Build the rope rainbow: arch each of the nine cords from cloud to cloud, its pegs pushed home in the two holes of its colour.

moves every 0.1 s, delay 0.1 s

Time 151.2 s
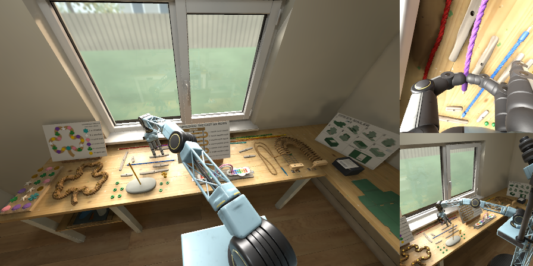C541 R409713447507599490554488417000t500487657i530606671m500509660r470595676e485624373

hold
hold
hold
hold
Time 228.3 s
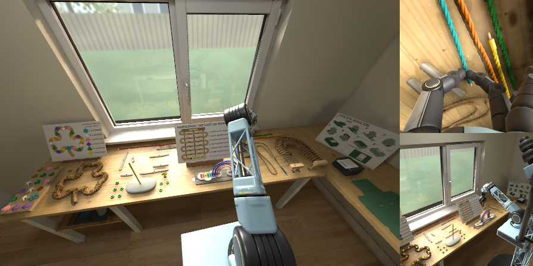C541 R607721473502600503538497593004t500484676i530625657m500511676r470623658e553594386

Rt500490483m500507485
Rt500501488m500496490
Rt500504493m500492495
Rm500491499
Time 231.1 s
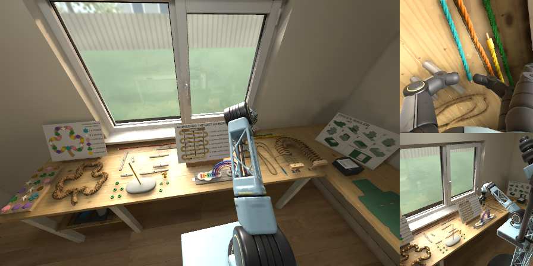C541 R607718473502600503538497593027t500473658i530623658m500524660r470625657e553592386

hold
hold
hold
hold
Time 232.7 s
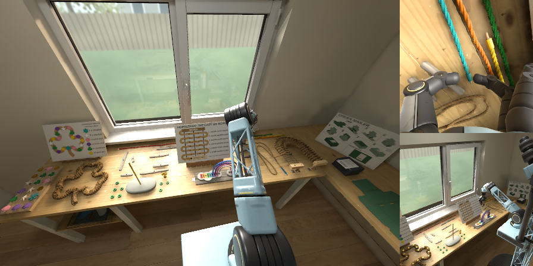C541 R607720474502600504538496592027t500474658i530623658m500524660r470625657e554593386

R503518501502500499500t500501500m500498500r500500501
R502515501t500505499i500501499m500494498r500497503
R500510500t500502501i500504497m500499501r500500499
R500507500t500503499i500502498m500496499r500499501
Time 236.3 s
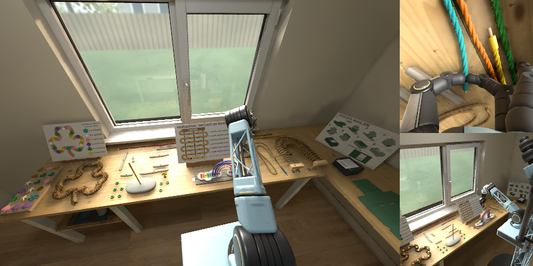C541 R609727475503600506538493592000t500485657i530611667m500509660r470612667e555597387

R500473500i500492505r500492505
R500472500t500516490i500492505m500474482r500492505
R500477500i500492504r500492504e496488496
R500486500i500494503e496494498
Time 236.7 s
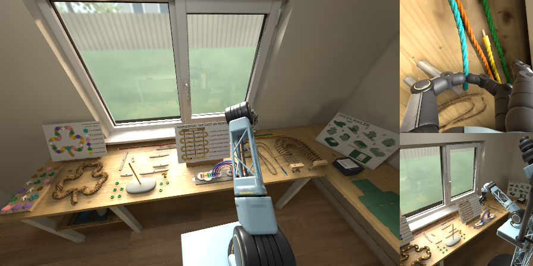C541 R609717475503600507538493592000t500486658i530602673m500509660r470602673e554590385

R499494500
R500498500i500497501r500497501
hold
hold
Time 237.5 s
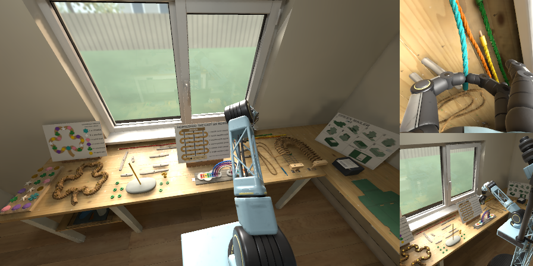C541 R609714475503600506538493592000t500486658i530594676m500509660r470595676e553589384

hold
hold
hold
hold
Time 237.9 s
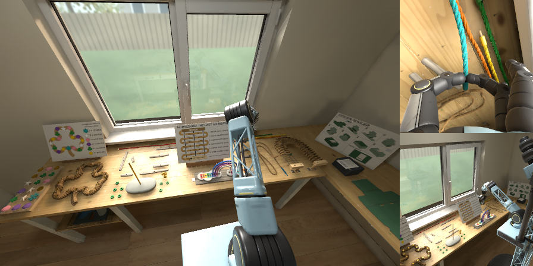C541 R609714475503600506538493592000t500486658i530594676m500509660r470595676e553589385

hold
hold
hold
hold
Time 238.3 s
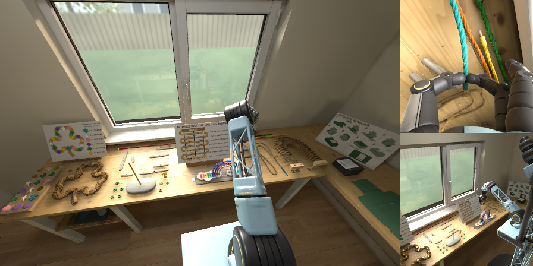C541 R609714475503600506538493592000t500486658i530594676m500509660r470595676e553589385

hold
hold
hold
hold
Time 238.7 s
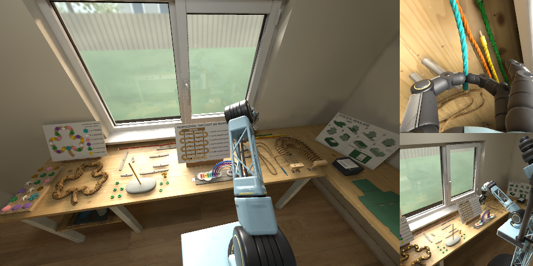C541 R609714475503600506538493592000t500486658i530594676m500509660r470595676e553589385

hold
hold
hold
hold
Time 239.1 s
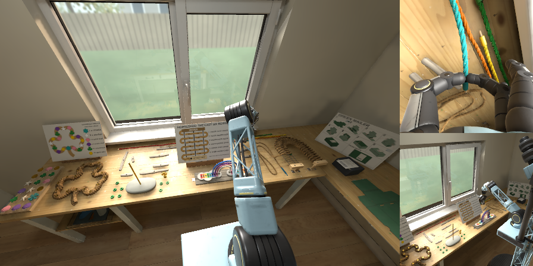C541 R609714475503600506538493592000t500486658i530594676m500509660r470595676e553589385

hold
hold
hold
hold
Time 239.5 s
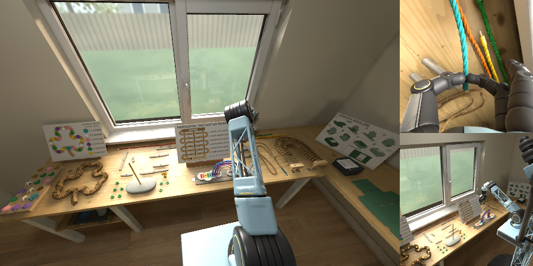C541 R609714475503600506538493592000t500486658i530594676m500509660r470595676e553589385

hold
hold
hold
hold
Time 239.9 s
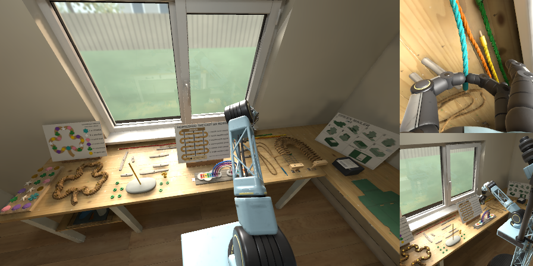C541 R609714475503600506538493592000t500486658i530594676m500509660r470595676e553589385

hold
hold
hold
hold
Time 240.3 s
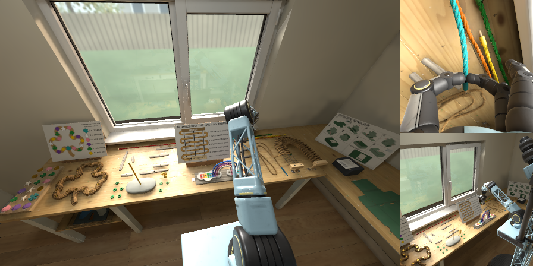C541 R609714475503600506538493592000t500486658i530594676m500509660r470595676e553589385

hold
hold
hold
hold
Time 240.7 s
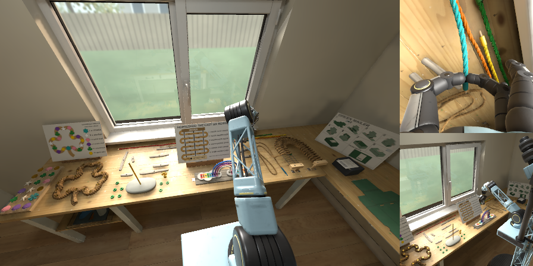C541 R609714475503600506538493592000t500486658i530594676m500509660r470595676e553589385

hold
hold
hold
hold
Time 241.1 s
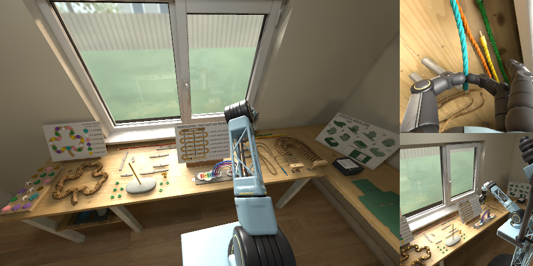C541 R609714475503600506538493592000t500486658i530594676m500509660r470595676e553589385

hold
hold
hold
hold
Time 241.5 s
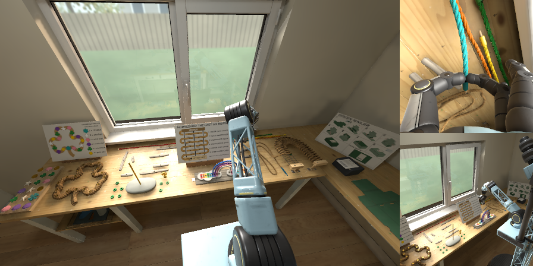C541 R609714475503600506538493592000t500486658i530594676m500509660r470595676e553589385

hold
R501493500500495502500
R503485499501488504500
R506471499500479507500
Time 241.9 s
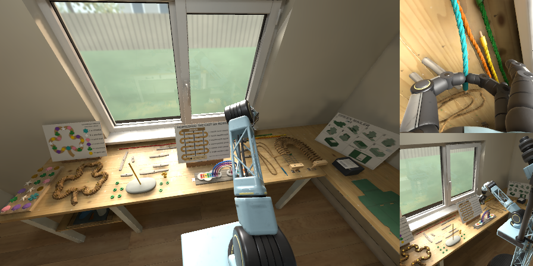C541 R609713475502600506535493593000t500486658i530594676m500509660r470595676e554588384

R509461498499471509500
R512449499498464511500
R515442497496460511500e542499494
R515438496494460509500
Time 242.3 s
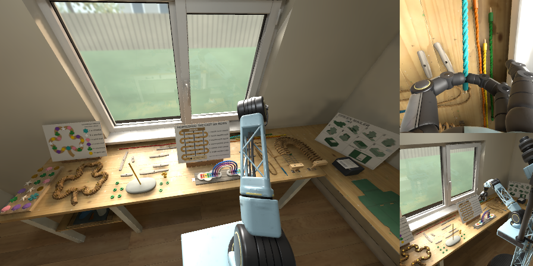C541 R611697474488599503496496600000t500486658i530594676m500509660r470595676e568581380

R513440495492462508500
R511440493491462506500t500517489
R508440489490461505500
R499442483489460503500t500518489
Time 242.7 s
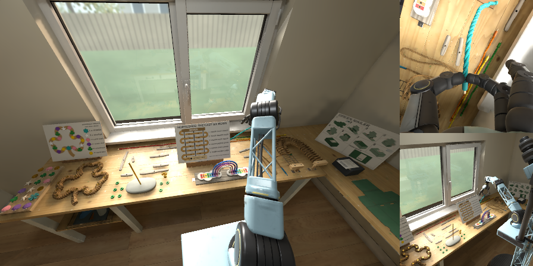C541 R617671471482597485442502581000t500485658i530594676m500508660r470595676e581585379

R492446478489458502500
R484453474488457501500
R477461470488458500500m500474481
R472472469489460499500t500519487e447453486
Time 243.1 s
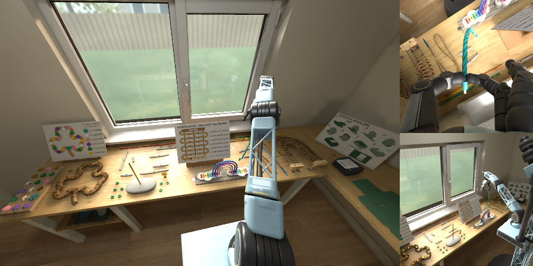C541 R615649463495593463406508532001t500484660i530594676m500508660r470595676e578584380

R471481468490464498500
R470487469491466497500
R468491469491467497500
R465494467491468496500m500474482
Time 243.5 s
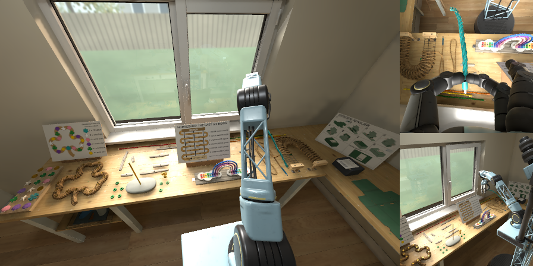C541 R605640449520587455403510477001t500484660i530594676m500508660r470595676e557563371

R462498466492468496500
R460500465492467495500
R457502463492467494500
R454505462492467494500
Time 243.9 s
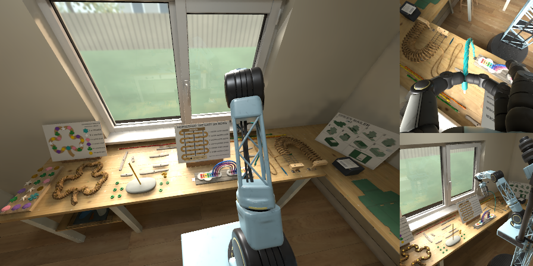C541 R590638435545580461426510434001t500484660i530594676m500508660r470595676e540544355

R451509461493466493500
R449513459494465492500
R447518458495464491500e471475452
R448523458495464490500e472481457
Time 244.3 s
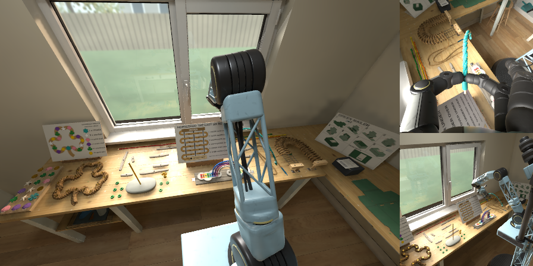C541 R571642419568572483468508406001t500483661i530594676m500508660r470595676e528530334

R449528459496465489500e475488463
R453533463498467487500e473497475
R458538467500471486500e464507489
R465540474501479486500e460518507
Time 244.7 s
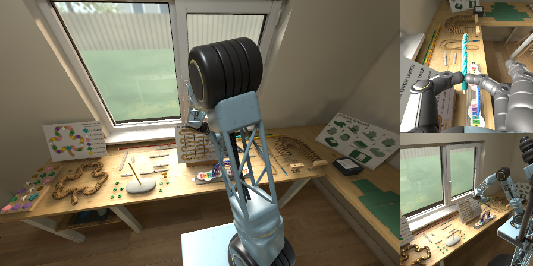C541 R550653403579559518520504402001t500483661i530594676m500508660r470595676e516525319

R474538482502489486500e464527525
R480536487503495487500e464535532
R483535490504498488500
R484533491504501488500
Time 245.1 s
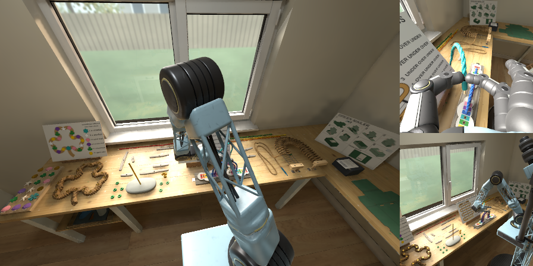C541 R538669394583541537541500409001t500483661i530594676m500508660r470595676e500535326

R485532493504503489500
R487532494504504489500
R488533494505504489500
R488534495505503489500m500475483
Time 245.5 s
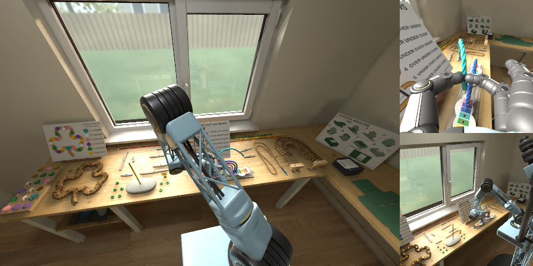C541 R532683391590524537538499408001t500483661i530594676m500508660r470595676e481555335

R489534495504503490500t500517489i500498501m500480488r500497501
R491533495503503491500t500513492i500495502m500485492r500495502
R493531496503502493500t500512492i500497501m500487493r500497501
R495523498502501496500i500499500r500500501
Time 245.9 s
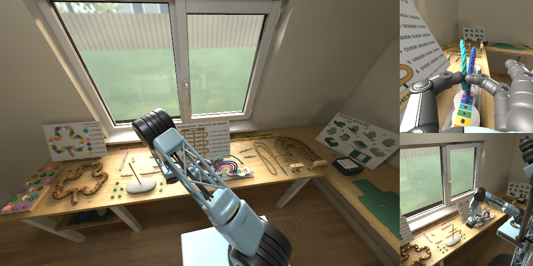C541 R527697389594508533533499406001t500483661i530593677m500508660r470593677e466579341

R498513499i500502499m500486492r500502499
R500506499500500500500t500514491i500503499m500484491r500502499
Rm500484490
R500500500r500502499
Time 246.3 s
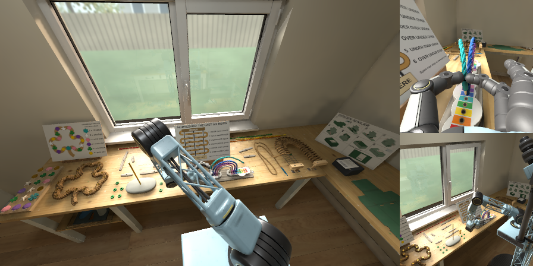C541 R525704388595504532532500405002t500483661i530593677m500508660r470593677e462588343

Rm500483490
Rt500515490m500483489
Rm500482489
R500504498503500500500t500516490
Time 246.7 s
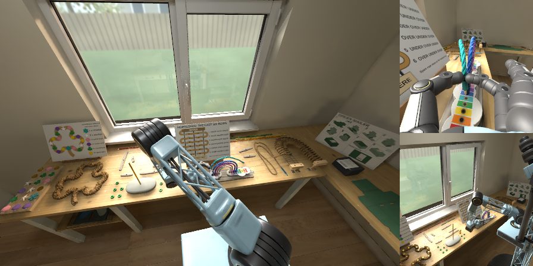C541 R526704388595504532532500405001t500483661i530594676m500508660r470594676e463588343

R499509495506501501500m500481488
R500510496505501501500t500516489
R503507500t500518488m500478486
R505505501t500519487m500477484
